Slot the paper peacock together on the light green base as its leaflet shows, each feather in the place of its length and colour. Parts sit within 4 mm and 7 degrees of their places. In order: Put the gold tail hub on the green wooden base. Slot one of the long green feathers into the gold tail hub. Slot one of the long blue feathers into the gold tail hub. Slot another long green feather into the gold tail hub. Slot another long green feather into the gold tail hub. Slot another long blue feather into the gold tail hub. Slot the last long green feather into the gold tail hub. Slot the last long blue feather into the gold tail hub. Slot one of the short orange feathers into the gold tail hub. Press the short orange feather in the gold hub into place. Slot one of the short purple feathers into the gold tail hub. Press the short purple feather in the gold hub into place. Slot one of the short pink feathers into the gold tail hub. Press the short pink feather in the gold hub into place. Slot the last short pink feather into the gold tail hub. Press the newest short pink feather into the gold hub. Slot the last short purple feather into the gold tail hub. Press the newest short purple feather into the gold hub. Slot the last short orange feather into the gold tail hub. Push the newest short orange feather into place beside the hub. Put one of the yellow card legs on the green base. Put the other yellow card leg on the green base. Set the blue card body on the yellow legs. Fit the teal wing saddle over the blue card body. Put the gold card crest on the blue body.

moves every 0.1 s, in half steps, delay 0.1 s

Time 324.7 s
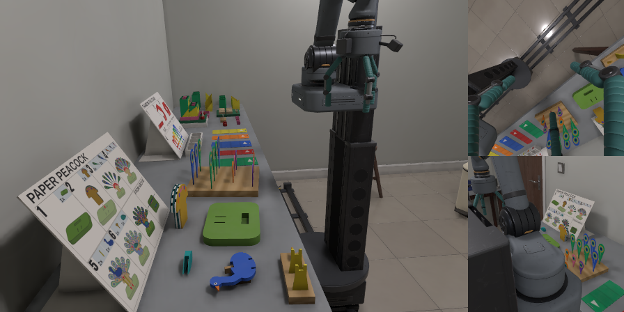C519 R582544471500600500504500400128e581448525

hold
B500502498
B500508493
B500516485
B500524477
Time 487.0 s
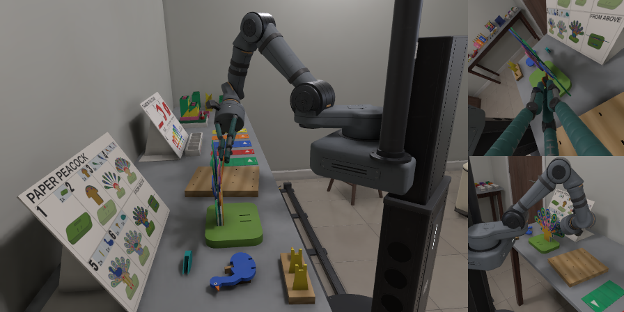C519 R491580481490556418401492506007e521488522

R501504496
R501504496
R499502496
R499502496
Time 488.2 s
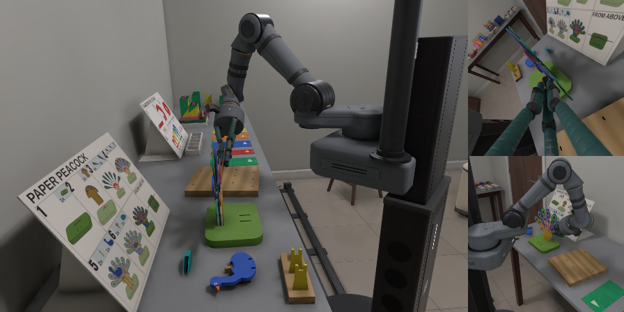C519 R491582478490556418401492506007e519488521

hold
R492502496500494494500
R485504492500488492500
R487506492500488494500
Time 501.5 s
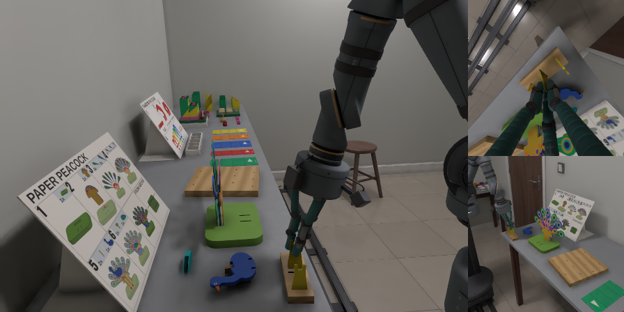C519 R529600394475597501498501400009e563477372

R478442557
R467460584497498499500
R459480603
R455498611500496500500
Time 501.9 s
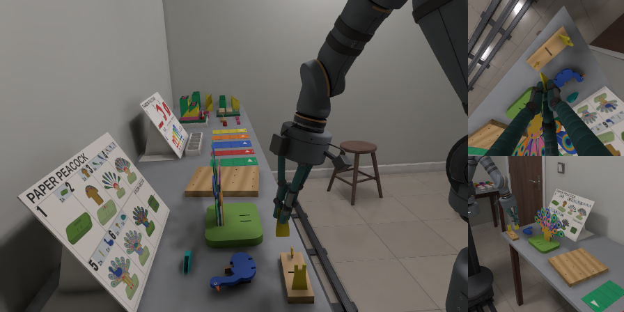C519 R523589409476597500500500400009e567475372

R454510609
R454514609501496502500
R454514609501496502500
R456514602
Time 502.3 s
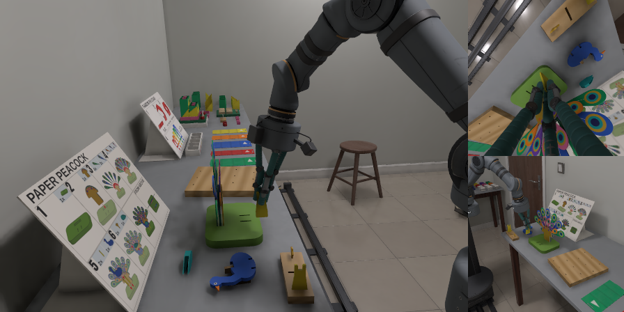C519 R513590433477597499503499400009e560487389

R458512595503498503500
R462512581503496503500
R470516566
R482526541
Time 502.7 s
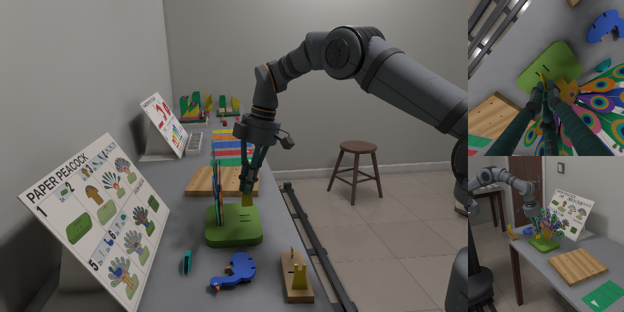C519 R506593451477597498505499400009e555506404

R491532519
R495524506
R496514501
R498510501
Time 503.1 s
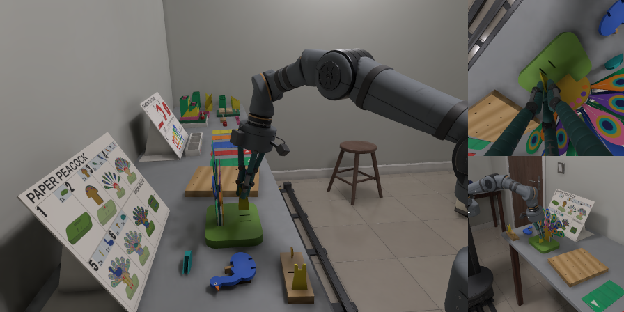C519 R504599455476597499505500400009e554516408

R500508500
R500504500
hold
hold
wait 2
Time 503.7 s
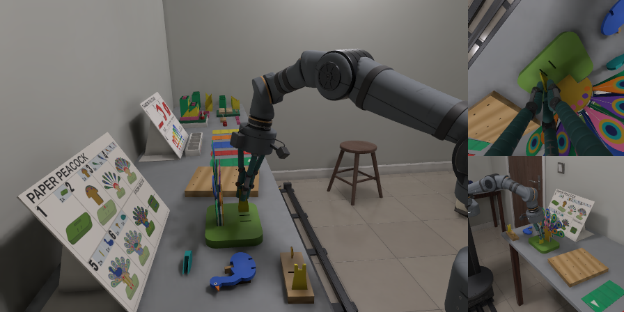C519 R504600455476597499505500400009e554516408

hold
R500498500
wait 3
R502504499
R502506499
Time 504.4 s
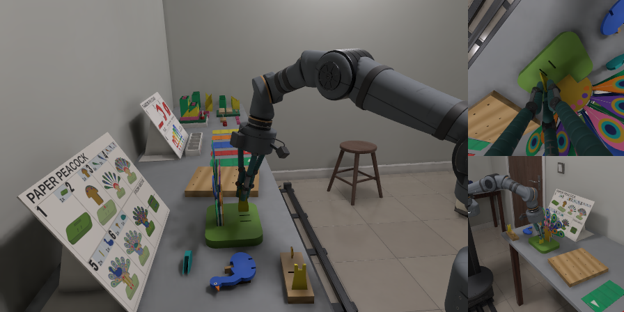C519 R504600455476597499505500400009e554516408

R501506497498498501500
R501506497
R501504497
R501504497
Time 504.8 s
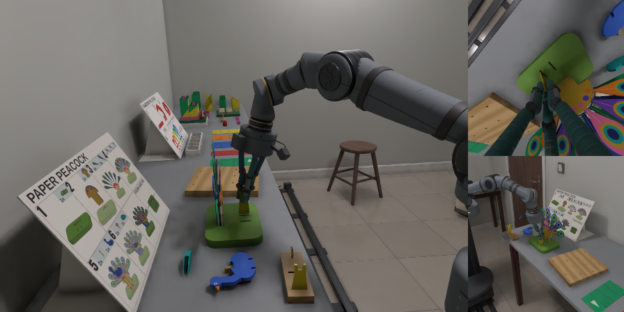C519 R504601455476597498506500400009e554516408

hold
hold
hold
R500504500
R500506500
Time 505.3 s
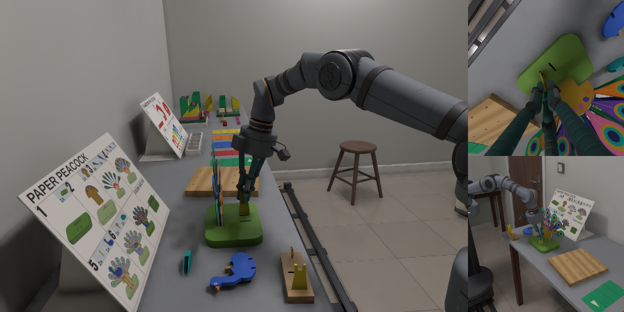C519 R504602455476597498506500400009e554516408

R500508500
R500506500
R500504500
hold
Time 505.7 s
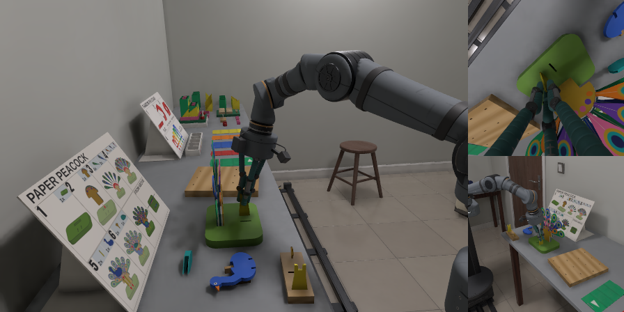C519 R504603455476597498506500400009e554517408

hold
hold
R500510500
R501520502
R501518502
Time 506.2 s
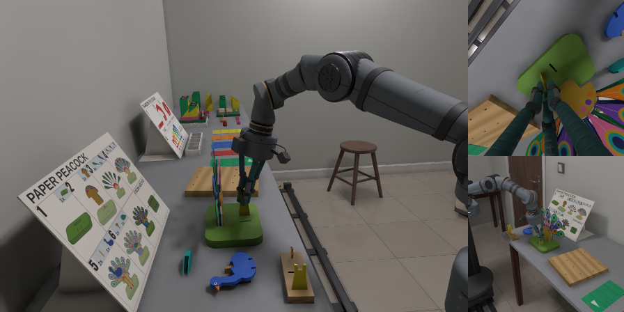C519 R504604455476597498506500400009e554517409

hold
hold
hold
R500500500500500500508
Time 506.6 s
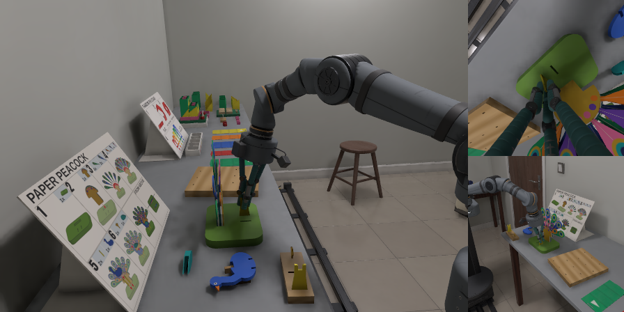C519 R504606455476597498506499400009e554518409

hold
hold
R500500500
hold
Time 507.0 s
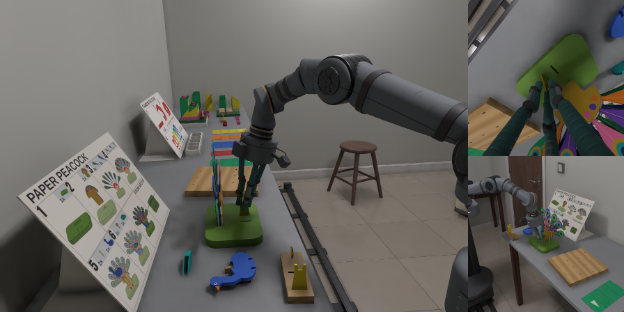C519 R504606455476597498506499400017e554518409

hold
hold
hold
hold
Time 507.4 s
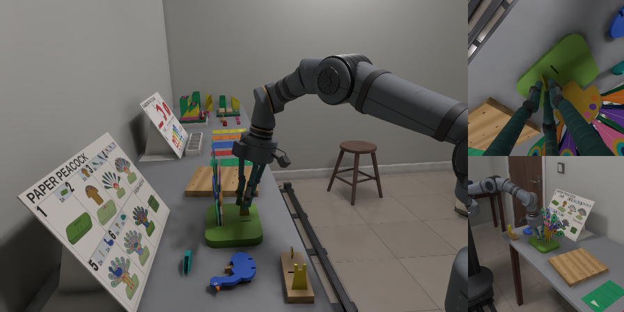C519 R504606455476597498506499400017e554518409

hold
hold
R506476500
R512452498500500500504
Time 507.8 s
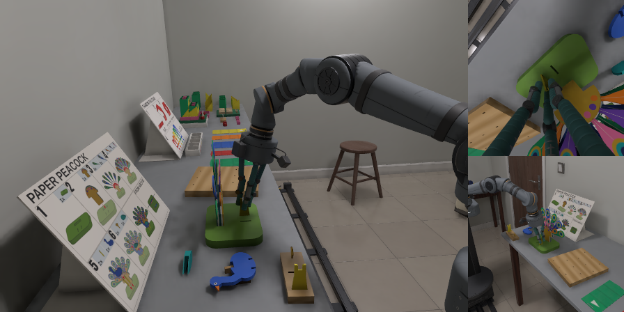C519 R505604455476597498506499400017e554517409

R519436486
R521436468500502500508e512426465
R526450437e506410439
R529468405500502500503e507406422
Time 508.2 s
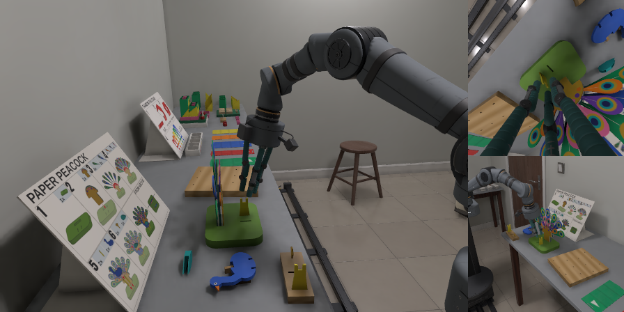C519 R509593450475597499505500400026e557506405

R532486387499502498500
R536500382499504498500
R536510382
R536512380497502497500
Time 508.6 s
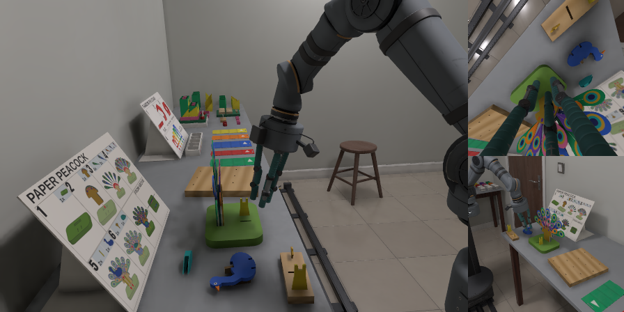C519 R516590426474597500503501400028e559487387

R536512380497502497500
R536514380497504499500
R534512382
R533510391497502499500
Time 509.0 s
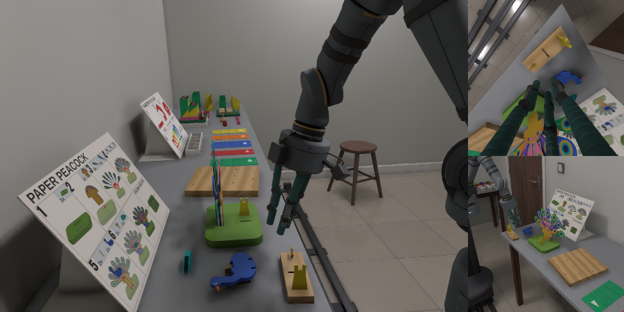C519 R524593400475597501500501400027e563477370

R526506410
R520504431497502497500e502488451
R513504456e495494464
R505502477499500498500
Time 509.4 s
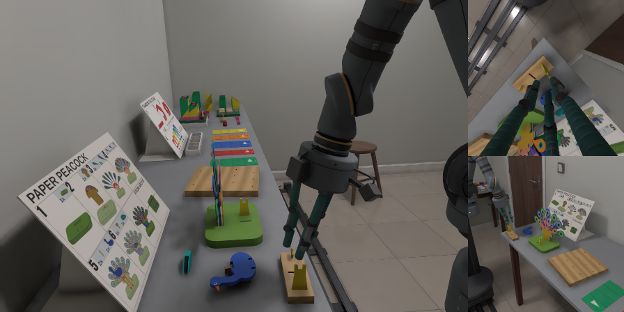C519 R529594382475597501498500400028e566472357

R502502493
hold
hold
hold
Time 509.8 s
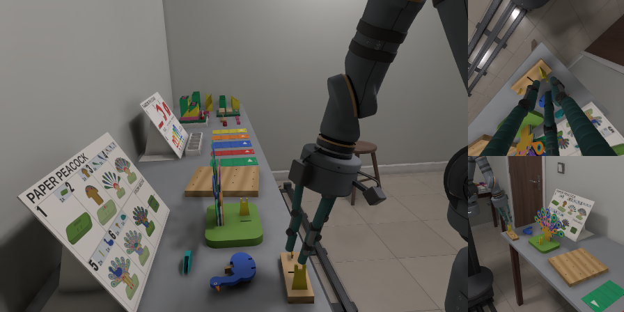C519 R529594381476597501499500400027e565472354

R500516500500502500497e485508507
R501534502500504500500e473518515
R498544501e471526520
R500544500e474530519
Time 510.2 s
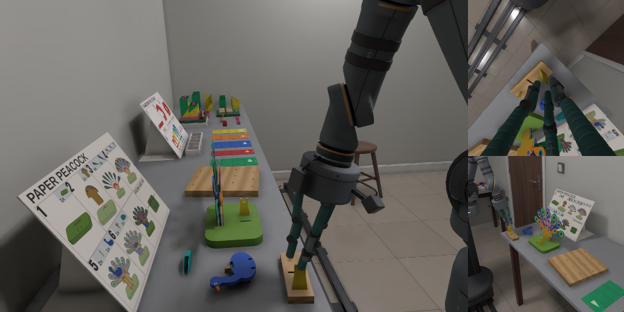C519 R529599381476597501497500400025e562474356

R503540501e480528510
R502530499e487524504
R500516500e494514500
R500504500
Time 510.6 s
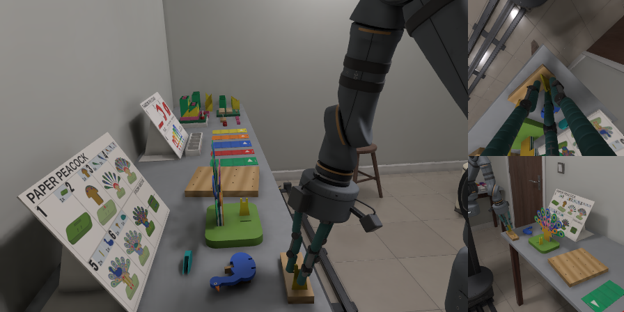C519 R530607381476597500497500400024e558480360

hold
R500500500500500500495
R500500500
hold
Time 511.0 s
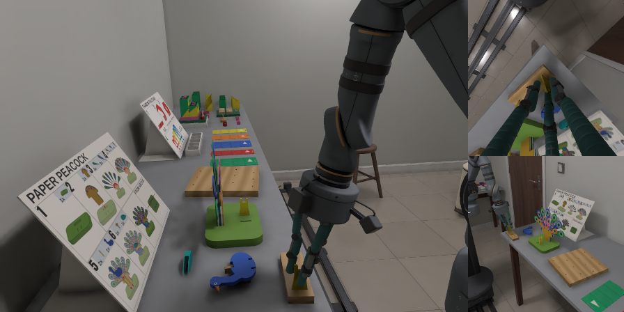C519 R530607381476597501497500400023e558481359

hold
R500500500500500500488
hold
hold
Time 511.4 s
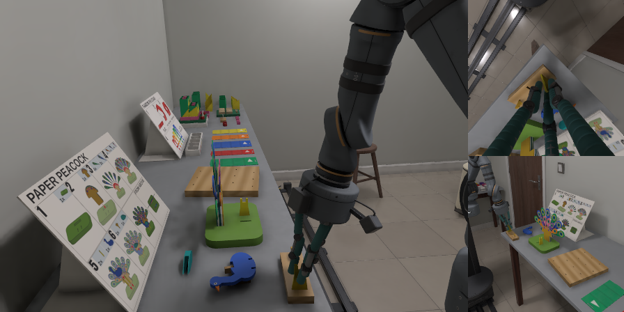C519 R530607381476597501497500400010e558481359

hold
hold
R500500500500500500497
hold
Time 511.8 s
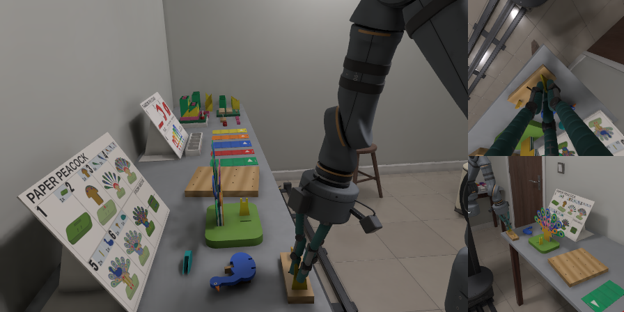C519 R530607381476597501497500400009e558481359

hold
R499476503
R495456510
R485462545500498500500e509486508
R471476582
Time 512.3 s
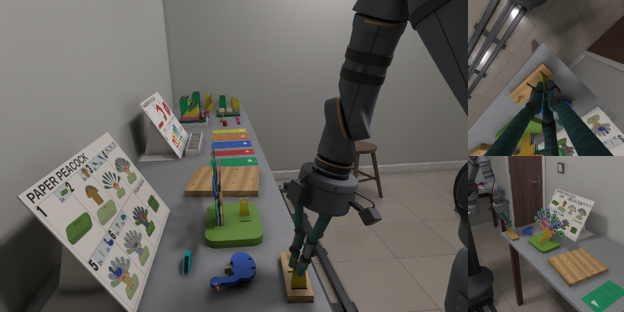C519 R529602382476597501497500400009e559477358

R463482602499496498500
R461484609500496500500
R461484609501496502500
R460484607501496502500
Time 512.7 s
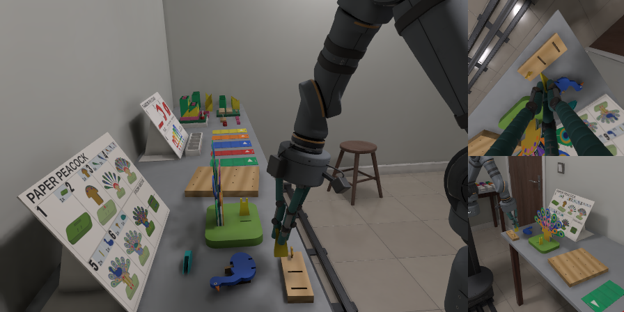C519 R521597405477597500500500400009e557482372

R458486607501496502500
R459486609
R459486609501498504500
R461486604503496503500
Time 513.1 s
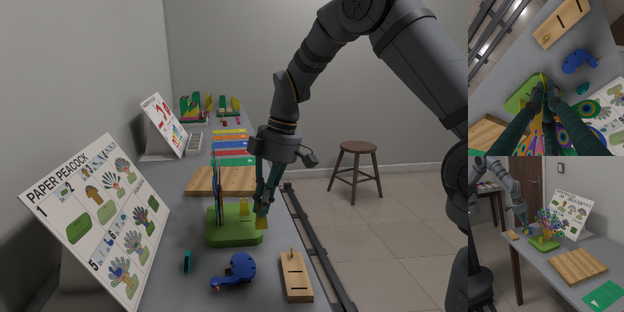C519 R512594428477597499502499400009e554492388

R465496590503496503500
R470508572
R480522544
R491530519
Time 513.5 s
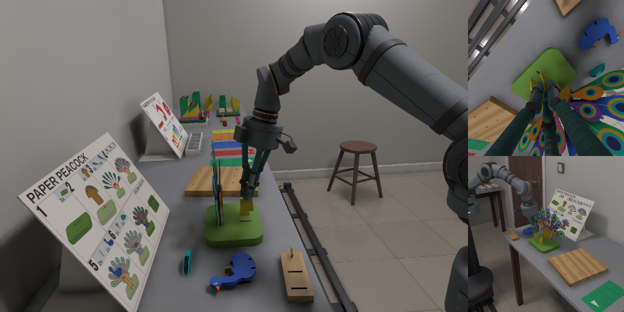C519 R506594445477597498504499400009e552503398

R495524506
R498514501
R498508501
R500506500500498500500
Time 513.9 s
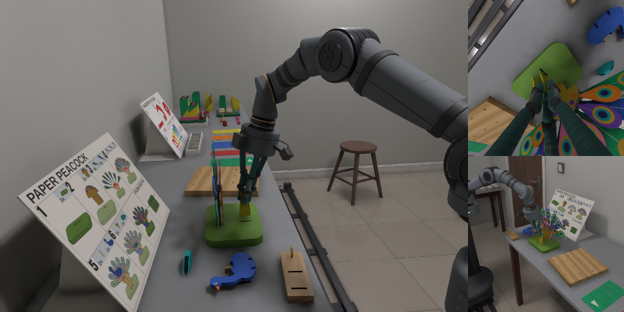C519 R505599447476597499504500400009e552507401

R500504500
hold
hold
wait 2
R499504498
